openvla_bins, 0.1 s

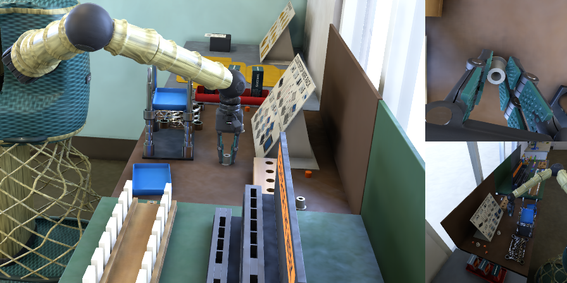R 45 43 1828, -5 93 38, -100 -5 1, 22. Base. Camera 753, 5 -93 -38

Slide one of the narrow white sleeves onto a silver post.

127 123 126 128 128 128 31 128 128 128
